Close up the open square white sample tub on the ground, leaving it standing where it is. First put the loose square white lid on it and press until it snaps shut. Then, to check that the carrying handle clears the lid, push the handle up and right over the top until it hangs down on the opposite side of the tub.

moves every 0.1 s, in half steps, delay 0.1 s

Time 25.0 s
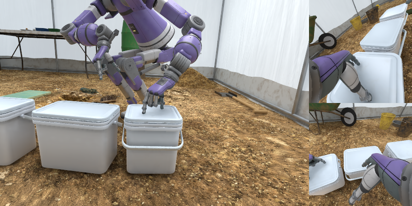C514 R446526478550587493444526421071t515488623i515604624m506544574r490540566e374478545 L500556440489599508568502573066t515511622i515403625m507456575r490460566e546466507

Lt499487504
L499504502t499489502
L499506502i500502500
Lt500490501i500499499
L499502502t500501500i500487497
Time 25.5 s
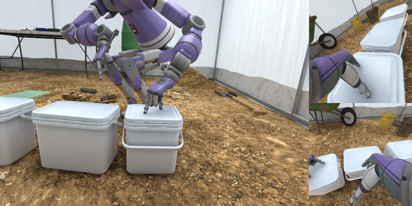C514 R446526478550587494444526421071t515488623i515604624m506544574r490540566e374478545 L500555439489599508568502573057t514505625i514410628m507456575r490460566e546466507

L499496502t500502500i500484496
L500482500t500504499i501483495
L502468501t501505498i501492497
L515464501501494503500t501505498i501498499
L538470500504486506500
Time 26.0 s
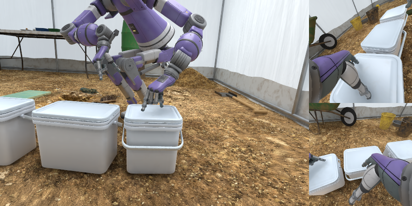C514 R446526478550587494444526421071t515488623i515604624m506544574r490540566e374478545 L500552439489599508568502573067t515508624i515395624m507456575r490460566e548463507

L559480499505476510500t500503499
L577490498506470513500
L589496498506466513500t500501500i500496499
L589498498506466513500
L587498498508466513500
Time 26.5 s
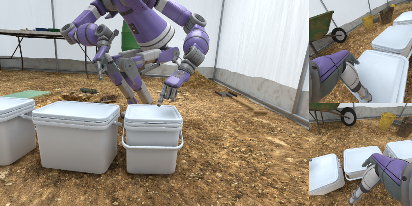C514 R446526478550587494444526421071t515488623i515604624m506544574r490540566e374478545 L516547439478597509551503586070t515512623i515398625m507456575r490460566e549462516

L592498497508466513500
L585504499507468511500
L573514503506468513500
L548536508506470513500
L521564513504474514500
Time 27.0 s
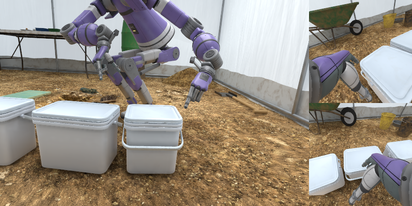C514 R446526478550587494444526421071t515488623i515604624m506544574r490540566e374478545 L537548439464593507523502597072t515512623i515394624m507456575r490460566e546466520

L496584518504478514500
L485590518502482513500
L480586516501484511500
L476574509500488506500
L478558503501492503500
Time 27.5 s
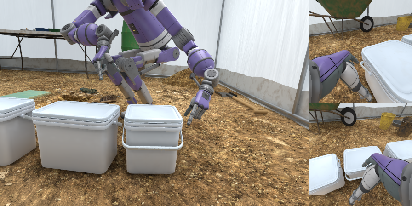C514 R446526478549587494444526421071t515488623i515604624m506544574r490540566e374478545 L537567443452588501503501600072t515512623i515394624m507456575r490460566e535481516

L484538499502496501500
L490522499500498500500
L496510499
L500502500500500500500
L500500500
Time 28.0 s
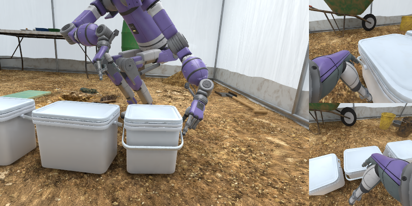C514 R446526478550587494444526421071t515488623i515604624m506544574r490540566e374478545 L533577443450587499499501600072t515512623i515394624m507456575r490460566e528486511

hold
hold
L500506500
L499512502500498500500
L499520504
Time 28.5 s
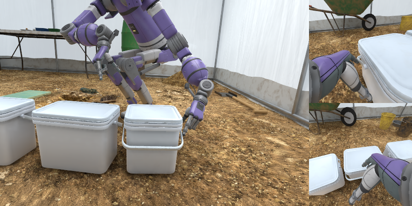C514 R446526478549587494444526421071t515488623i515604624m506544574r490540566e374478545 L533578443450587499499501600072t515512623i515394624m507456575r490460566e528486510

L496524505502498501500
L489524501502498501500
L485518499
L488504498499500502500
L493490496501500504500
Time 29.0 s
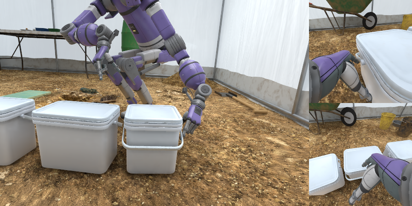C514 R446526478549587494444526421071t515488623i515604624m506544574r490540566e374478545 L530583444450586499497500600072t515512623i515394624m507456575r490460566e524488506

L499480489501502504500
L502476482499504504500
L503472472
L504472461499502502500i501500500
L505470460501504503500
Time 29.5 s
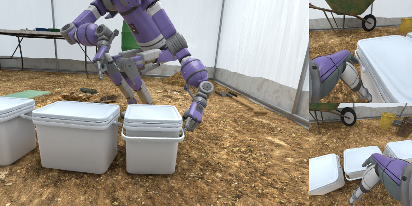C514 R446526478550587494444526421071t515488623i515604624m506544574r490540566e374478545 L531576438447585499499500600072t515512623i515395624m507456575r490460566e527486504

L506466464501506504500
L507456473499510508500i501499500
L508452484501512511500
L505448491502512513500e525474487
L503446497501510515500
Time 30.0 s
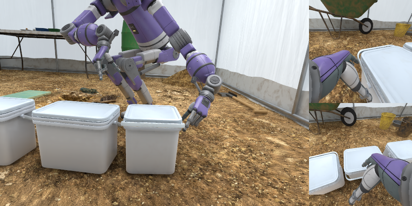C514 R446526478550587494444526421071t515488623i515604624m506544574r490540566e374478545 L532565432441580505508499600072t515512623i515395624m507456575r490460566e531481499

L501446503501510517500
L497448508501510517500
L494448519501506515500
L490450537503504511500
L489452551
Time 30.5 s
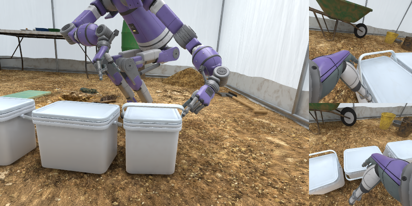C514 R446526478550587494444526421071t515488623i515604624m506544574r490540566e374478545 L531552435432573510514500599072t515512623i515394624m507456575r490460566e536478502

L491458558501500504500
L494466563
L494474568499500502500
L495484570e506478570
L497494571
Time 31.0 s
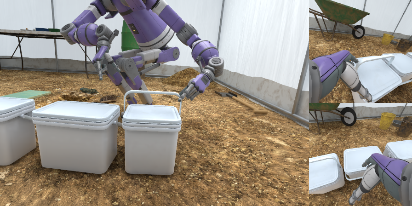C514 R446526478550587494444526421071t515488623i515604624m506544574r490540566e374478545 L529543451430571510514500599072t515512623i516394624m507456575r490460566e542472524

L497504571i499500500
L495510570
L495512558
L497512541
L500508519
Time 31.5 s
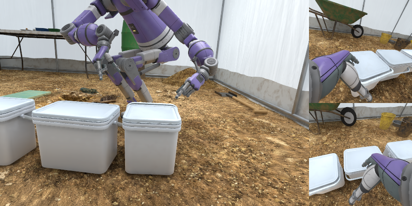C514 R446526478550587494444526421071t515488623i515604624m506544574r490540566e374478545 L528545468430571510514500599072t515512623i515394624m507456575r490460566e539470539

hold
L500500500
hold
L502500501
L513490498500502500500
L525478494500504500500
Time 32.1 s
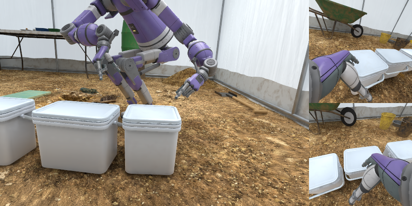C514 R446526478550587494444526421071t515488623i515604624m506544574r490540566e374478545 L528545470430571510514500599072t515512623i515394624m507456575r490460566e539470540

L542464489501508498500
L551456487499510496500
L551458486495512490500
L547464486493516483500
L540466486493518477500
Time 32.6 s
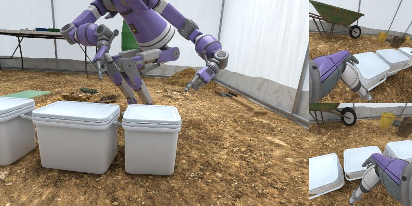C514 R446526478550587494444526421071t515488623i515604624m506544574r490540566e374478545 L540536467435575514522501597072t515512623i515394624m507456575r490460566e544464535

L539468486492518474500
L538470487492518474500
L536472487492518474500
L531476489492514478500e517468493
L522484492494510485500
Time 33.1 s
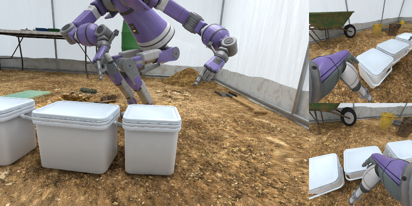C514 R446526478550587494444526421071t515488623i515604624m506544574r490540566e374478545 L551528463458589518539500592072t515512623i515394624m507456575r490460566e550454533

L512492496
L504496499
hold
hold
hold
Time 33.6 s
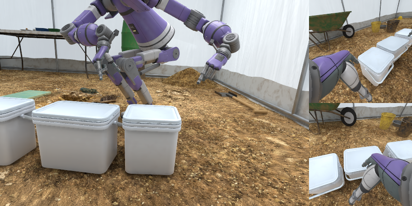C514 R446526478550587494444526421071t515488623i515604624m506544574r490540566e374478545 L553527463461590517541500591072t515512623i515394624m507456575r490460566e551453532

hold
hold
hold
hold
hold
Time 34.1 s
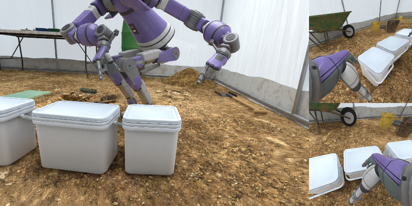C514 R446526478550587494444526421071t515488623i515604624m506544574r490540566e374478545 L553527463461590517541500591072t515512623i515394624m507456575r490460566e551453532

done
